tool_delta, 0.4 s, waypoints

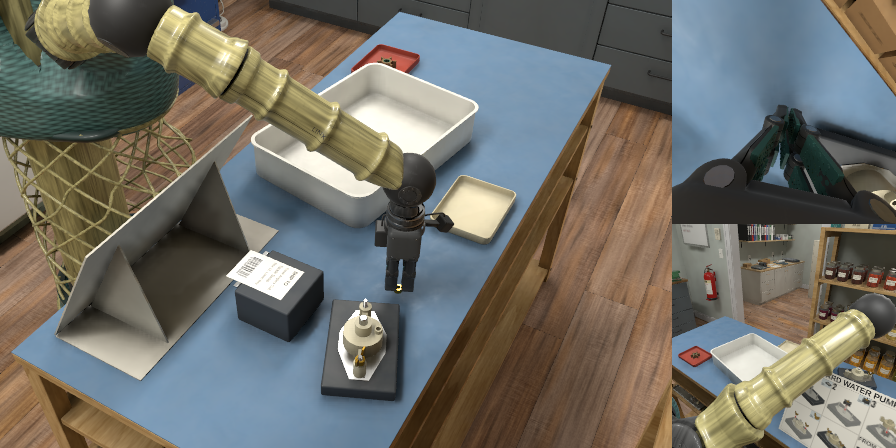R 119 951 915, 0 100 0, -7 0 -100, 3. Base. Camera 989, 0 67 75, 100 0 0

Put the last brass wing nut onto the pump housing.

R496505439500500435497 B500500500
